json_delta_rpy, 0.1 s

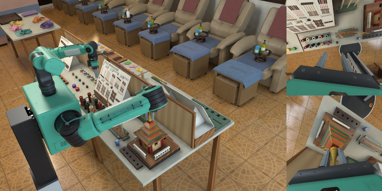R 580 -103 1107, 0 0 -100, -67 74 0, 25. L 445 363 1277, 0 0 -100, -29 -96 0, 46. Base. Camera -96 -1175 2166, 42 71 -57, 83 -55 -7

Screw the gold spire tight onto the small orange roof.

{"right": {"position": {"x": 0.5, "y": -0.6, "z": -0.1}, "rotation": {"roll": 0.0, "pitch": 0.0, "yaw": -10.7}, "grip": 0.14}}
